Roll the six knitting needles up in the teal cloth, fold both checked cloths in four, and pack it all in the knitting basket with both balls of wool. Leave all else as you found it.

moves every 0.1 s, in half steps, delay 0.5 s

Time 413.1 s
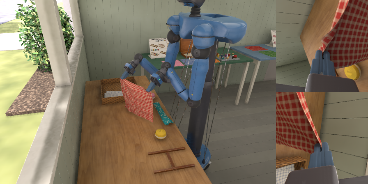C528 R463656599440559446456419460002e560671639 L514656544440559446543581540002e595671535

hold
hold
hold
hold
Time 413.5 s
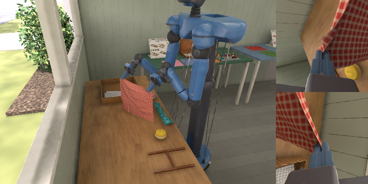C528 R463656599440559446456419460002e560671639 L514655544440559446543581540002e595671535

hold
hold
hold
hold
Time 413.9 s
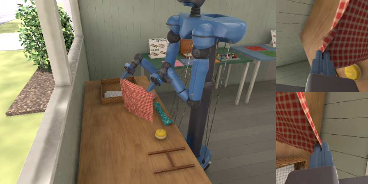C528 R463656599440559446456419460002e560671639 L514655544440559446543581540002e595671535

hold
hold
hold
hold
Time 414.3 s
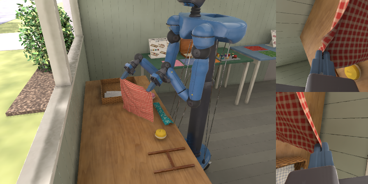C528 R463656599440559446456419460002e560671639 L514655544440559446543581540002e595671535

hold
R498500499 L498504499
R497500498 L498506496
R495500497 L496510495
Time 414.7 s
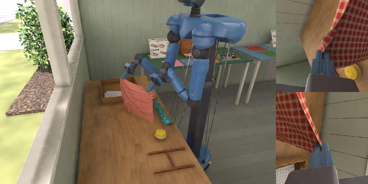C528 R463656599440559446456419460002e560671639 L514655544440559446543581540002e595671535

R493500496 L494512494501500498500
R492502495501500498500 L494514491
R491504492 L492516490501500498500
R485510486502500497500 L487520487502500497500
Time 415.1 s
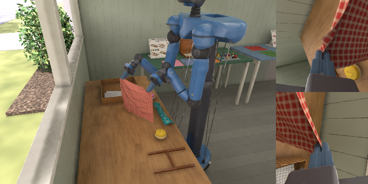C528 R463656599440559446456419460002e560671639 L513656544440559446543581540002e595671535

R479516481 L482524484
R474526478504500498500 L476530478502500497500
R471532474504500498500 L473532475504500498500
R472532473502500497500 L473532475504500498500
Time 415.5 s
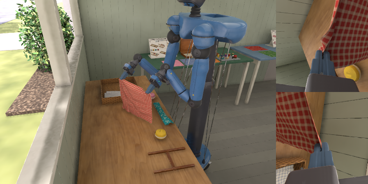C528 R461656598441560446456420460002e559670638 L512659542441560446544580541002e596671534

R473530475502500497500 L475530477
R473530475 L476530478501502498500
R473532475503500499500 L476530478502502497500
R473532475 L475530477
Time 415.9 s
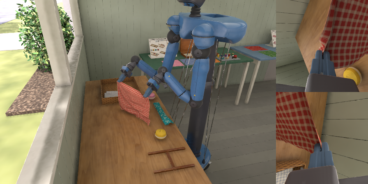C528 R456661593442562447454422458002e555670637 L507665538443563447546578542002e598671533

R473530475501500498500 L474530478501500498500
R474528478502500497500 L475528479501500498500
R476528478 L478526479501500498500
R476528478501500498500 L478526479503500499500
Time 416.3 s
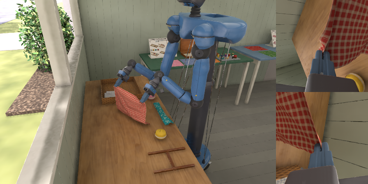C528 R450668588443564448452423457002e551669635 L501672532444565448548576543002e599671533

R478528479 L477526480503500499500
R477526480501502498500 L477526480501500498500
R475528479 L478526479502500497500
R476528478503500499500 L478526479
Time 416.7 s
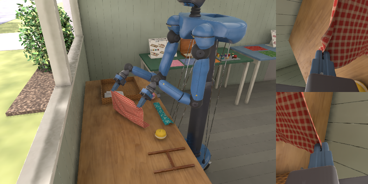C528 R444675582445566449451425455002e547668633 L496679527445566449549575544002e598671534

R476528478504500498500 L478526479501500498500
R476528478 L478526479501500498500
R476526478501500498500 L477526480
R474528478 L476526478501500498500
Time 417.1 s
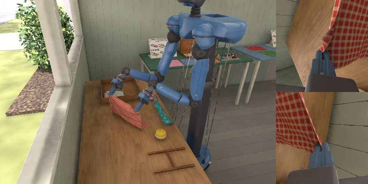C528 R438682577445567450450426455002e543666631 L490685523446568450550574545002e596671535

R472528477501500498500 L475526477502500497500
R471530474502500497500 L475528477
R471530474 L475528477503500499500
R472528473503500499500 L473526475
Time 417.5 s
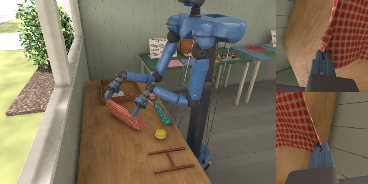C528 R433688572446569451449428454002e538664628 L485691518447569451551572547002e593671535

R471528474 L475526477501500498500
R471526474501500498500 L475524477501500498500
R473526475 L475522477
R470526473 L471520474
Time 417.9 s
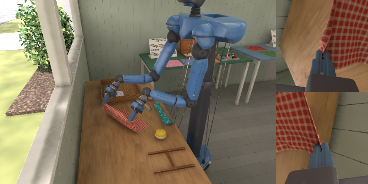C528 R426695566448571452448429453002e532661625 L480698512448571452552571548002e589671535

R471524472 L471520474
R473518475 L475516477
R479514481 L481514481
R489506491 L489506491
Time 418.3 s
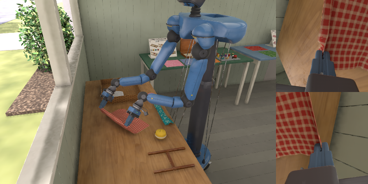C528 R420701560449572453447430452002e524656620 L474703507449572453553570549002e584671535

hold
R502498501 L502498501
hold
hold
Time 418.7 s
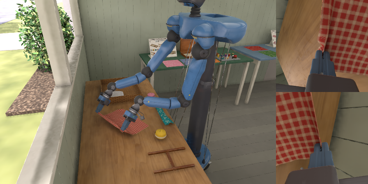C528 R413707555449572453447430452002e516648615 L467708501449572453553570549002e578670534

R507494504 L507494504
R515486510501500498500 L516488508501500498500
R525478516 L524482511
R531474518 L529478514501500498500
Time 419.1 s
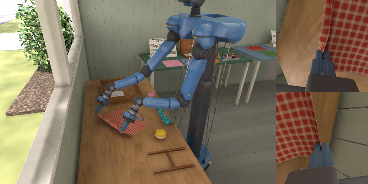C528 R413707554449572453447430452002e513645614 L467708501449572453553570548002e577669534

R534478522501500498500 L530480517
R531480522 L528486516
R529486521501500498500 L525492516501500498500
R528494523 L524496518
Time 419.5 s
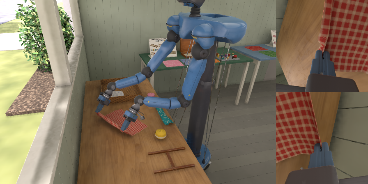C528 R415705555449572453447431451002e516648615 L469707502449572453553569549002e578670534

R527496525 L525496521
R529494526501500498500 L526498522501500498500
R529494526 L525498523
R529496526 L524498522
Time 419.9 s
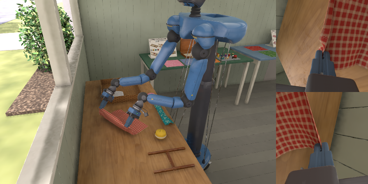C528 R422700560450573454446432451002e524655619 L475703505449573454554568549002e584671535

R527498525 L522498521
R525500523501500498500 L520500520501500498500
R524504522 L520502520
R522506521 L520504517
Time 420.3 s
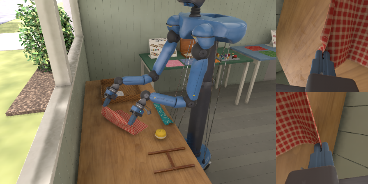C528 R429699566450574454445432451002e531660623 L481702510450574454554567550002e588671535

R523510520 L520510517
R523514520 L521512516501500498500
R523518520503500499500 L518514516
R521520519 L518518516
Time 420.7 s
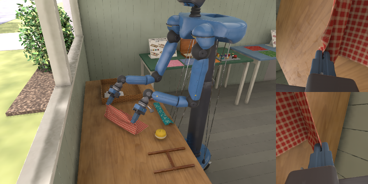C528 R434699571451574455445433450002e537663627 L486702515451574455555567550002e593671535

R520522517 L516520515
R520524517 L516520515
R518522516501500498500 L517518514501500498500
R520522517 L517518514
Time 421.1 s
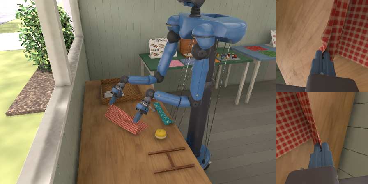C528 R440702576451574455445433450002e542666629 L490704519451575455555566550002e597671535

R520522517 L515520514
R520526517 L515520514
R518528516501500498500 L516522515501500498500
R518530516 L517524514
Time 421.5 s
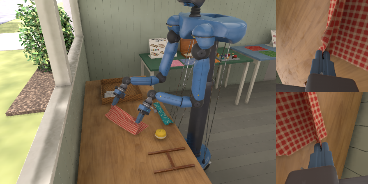C528 R444707580451575456445434449002e548668632 L494709522451575455556566550002e600671534

R518528516 L516524513503500499500
R516526515 L514522511
R512522510 L512518510501500498500
R507514507501500498500 L507512507
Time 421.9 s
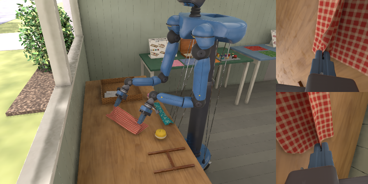C528 R448712584452576456444435449002e552669634 L497713526452575455556566551002e603671533

R504508505 L503506502
hold
hold
L500498500
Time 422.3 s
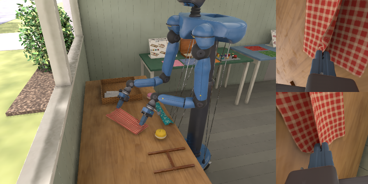C528 R452718587452576456444435449002e556670636 L501718528452576456556565552002e605671532

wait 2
R502502501 L502504504
R503506502 L506506506
R505508503 L507508504
R505506503500500500518 L507508504500500500526
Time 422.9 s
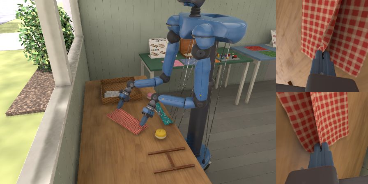C528 R453720588453577456443436448002e557670636 L501720529453577456557564552002e606671532

hold
hold
R500500500
hold
hold
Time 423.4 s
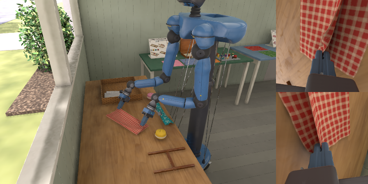C528 R453721588453577457443436448002e558670636 L502721530453577456556564552002e606671531

L502498501
R504496505 L507496507
R512494510 L515494514
R518490516501500498500 L523490520501500498500
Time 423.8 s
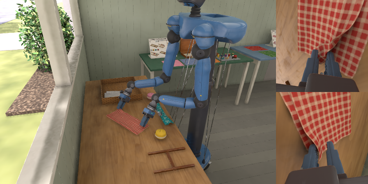C528 R454722588453577457443436448020e558670636 L503721530453577456556564552024e606670531

R521486519 L528486523502500497500
R521484519504500498500 L525486521502500497500
R518482516505500496507 L517482518505500496504
R511476512507500493500 L510476511507500493500
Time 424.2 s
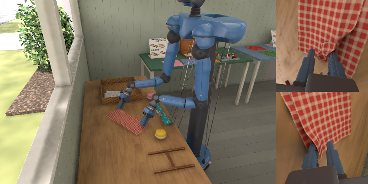C528 R454721589453577457443436448020e558670636 L503721531453577456556564552028e607670531

R507470507509500489514 L503468502509500489508
R505462503511500486500 L502462501513500487500
R506458506515500484507 L502458504515500484504
R504462505514500485500 L502464501513500484500
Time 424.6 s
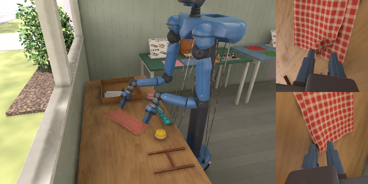C528 R458718593454578458443437447020e563671638 L508718536454578457558563552028e609670529

R503472502510500488500 L502472501510500488500
R502484501505500492500 L502484501
hold
L500500500
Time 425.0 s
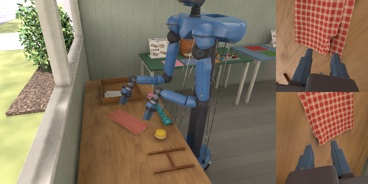C528 R461712595460584463438446444034e561671637 L510712537460584464562554557036e608670530

hold
hold
R502500497499506497500 L493500500499504497500
R505500492499512494500 L487498499499510494500
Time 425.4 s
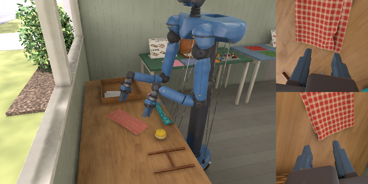C528 R461706595468590470434456440041e555670635 L510705538467590471566544561040e604671532

R506500487497514493500 L483498501500514493500
R507502485498518492500 L480498501501516491503
R508502484498522489500 L476498501500518488500
R509500482498524489500 L473498502500520488500
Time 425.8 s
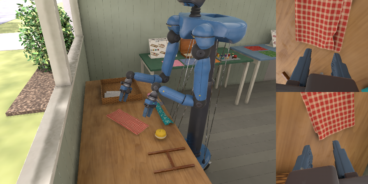C528 R461706596468590470433456440041e555670635 L510705538467590470566544561040e604671532

R510500480496526488500 L468496501500522488500
R511502479496528488503 L468496501500524486500
R511502476497530486500 L468496501500526486500
R512500477495530485500 L468498501500526486500
